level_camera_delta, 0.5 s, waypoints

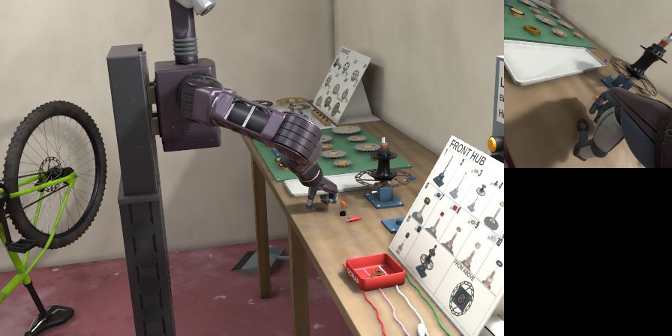R 150 664 1692, -10 98 18, 86 0 51, 20, tips 14 16 90, 14 62 92, 5 36 62, -8 34 55, -18 33 50. Base. Camera 673, -2 30 95, 100 6 0

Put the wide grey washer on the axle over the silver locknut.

R499512499500500500493t501505500i501495500m500500499r500500500l500500500
